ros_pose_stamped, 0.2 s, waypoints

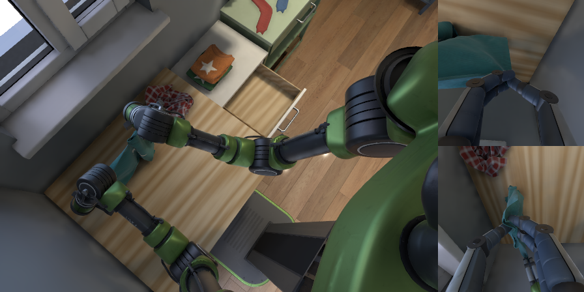R 579 8 1087, 21 8 -97, -97 15 -20, 0, tips 0 -5 146, 12 3 146, -12 6 148. L 582 274 990, 33 2 -94, -9 100 -1, 0, tips 0 2 140, 12 -2 143, -12 -9 145. Base. Camera 210 106 1918, 15 -24 -96, -79 -61 3
right_pose: {position: {x: 0.5792, y: 0.0077, z: 1.0871}, orientation: {x: -0.651, y: 0.751, z: -0.041, w: 0.105}}
right_gripper: {position: 0.0000}
right_thumb: {thumb_x: 0.0000, thumb_y: -0.0054, thumb_z: 0.1464}
right_index: {index_x: 0.0115, index_y: 0.0035, index_z: 0.1462}
right_middle: {middle_x: -0.0115, middle_y: 0.0057, middle_z: 0.1478}
left_pose: {position: {x: 0.5822, y: 0.2743, z: 0.9903}, orientation: {x: -0.046, y: 0.985, z: 0.001, w: 0.167}}
left_gripper: {position: 0.0000}
left_thumb: {thumb_x: 0.0000, thumb_y: 0.0023, thumb_z: 0.1402}
left_index: {index_x: 0.0115, index_y: -0.0021, index_z: 0.1427}
left_middle: {middle_x: -0.0115, middle_y: -0.0088, middle_z: 0.1448}
base: {forward: 0.0000, left: 0.0000, turn_left: 0.000}

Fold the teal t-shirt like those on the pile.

right_pose: {position: {x: 0.5519, y: 0.0109, z: 1.0585}, orientation: {x: -0.649, y: 0.753, z: -0.030, w: 0.105}}
right_thumb: {thumb_x: 0.0000, thumb_y: 0.0235, thumb_z: 0.1284}
right_index: {index_x: 0.0115, index_y: -0.0174, index_z: 0.1351}
right_middle: {middle_x: -0.0115, middle_y: -0.0174, middle_z: 0.1353}
left_pose: {position: {x: 0.5587, y: 0.2793, z: 0.9651}, orientation: {x: -0.051, y: 0.980, z: 0.001, w: 0.192}}
left_thumb: {thumb_x: 0.0000, thumb_y: -0.0109, thumb_z: 0.1328}
left_index: {index_x: 0.0115, index_y: 0.0080, index_z: 0.1375}
left_middle: {middle_x: -0.0115, middle_y: 0.0061, middle_z: 0.1378}
base: {forward: -0.0006, left: -0.0001, turn_left: 0.000}
